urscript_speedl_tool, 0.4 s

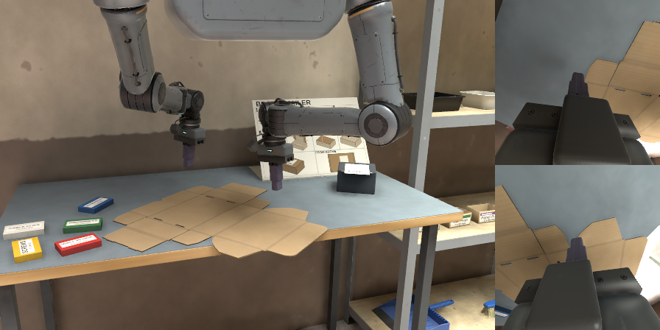R 87 400 1247, 7 100 -5, 81 -9 -57, 0. L -195 385 1445, -7 100 5, 82 9 -57, 0. Base. Camera 467, 0 26 97, 100 0 0

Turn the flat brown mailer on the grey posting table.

speedl(in_tool([-0.004, -0.042, 0.127, 0.00, 0.00, -0.02]), a=5) # right
rq_move(254) # right
speedl(in_tool([-0.020, 0.035, 0.159, 0.00, 0.00, -0.02]), a=5) # left
rq_move(255) # left
set_base([0.000, 0.000, 0.000])
